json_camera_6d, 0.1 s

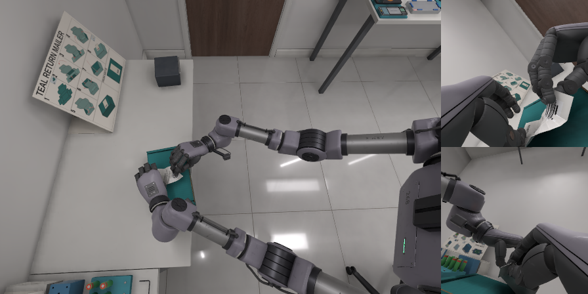R -153 90 778, -61 78 12, -49 -26 -83, 0, tips 15 45 122, 21 51 124, 5 51 124, -11 44 119, -30 55 109. L -234 97 789, -29 -14 95, 36 90 24, 26, tips 15 -28 123, 22 -69 125, 5 -69 125, -13 -70 121, -33 -70 109. Base. Camera 1667, 3 -40 -91
{"right": {"position": [-0.153, 0.090, 0.778], "rotation": [0.620, 0.565, -0.544, -0.492, -0.260, -0.831], "gripper": 0.000, "thumb": [0.015, 0.045, 0.122], "index": [0.021, 0.051, 0.124], "middle": [0.005, 0.051, 0.124], "ring": [-0.011, 0.044, 0.119], "little": [-0.030, 0.055, 0.109]}, "left": {"position": [-0.234, 0.097, 0.789], "rotation": [0.885, -0.414, 0.215, 0.362, 0.900, 0.244], "gripper": 0.026, "thumb": [0.015, -0.028, 0.123], "index": [0.022, -0.069, 0.125], "middle": [0.005, -0.069, 0.125], "ring": [-0.013, -0.070, 0.121], "little": [-0.033, -0.070, 0.109]}, "base": [0.000, 0.000, 0.000]}

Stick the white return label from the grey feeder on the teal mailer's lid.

{"right": {"position": [-0.153, 0.090, 0.779], "rotation": [0.619, 0.565, -0.545, -0.493, -0.260, -0.830], "gripper": 0.001, "thumb": [0.024, 0.075, 0.105], "index": [0.019, 0.024, 0.107], "middle": [0.005, 0.040, 0.117], "ring": [-0.011, 0.042, 0.118], "little": [-0.030, 0.055, 0.109]}, "left": {"position": [-0.233, 0.102, 0.799], "rotation": [0.885, -0.414, 0.215, 0.363, 0.900, 0.242], "gripper": 0.030, "thumb": [0.015, -0.024, 0.125], "index": [0.023, -0.069, 0.126], "middle": [0.005, -0.069, 0.126], "ring": [-0.013, -0.070, 0.121], "little": [-0.033, -0.070, 0.109]}, "base": [0.000, 0.000, 0.000]}
